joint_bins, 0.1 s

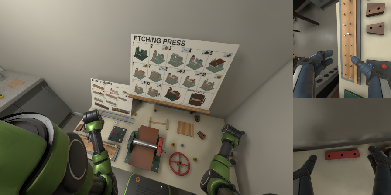R joints 26 13 76 -3 -43 147, 564 -526 915, -2 -43 -90, -100 3 0, 126, tips 0 -73 145, 12 72 146, -12 72 146. L joints 36 -11 124 0 -100 129, 279 448 1017, -47 28 -84, 85 -11 -51, 43, tips 0 31 145, 12 -30 146, -12 -30 146. Torso joints 774. Base. Camera 107 20 1776, 62 17 -77, 26 -97 0

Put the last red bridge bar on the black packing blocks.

128 129 122 127 133 129 255 128 128 128 128 128 128 128 128 128 128 128 128 128 128 128 88 128 128 128 128 128 128 128 128 128 128 128 128 128
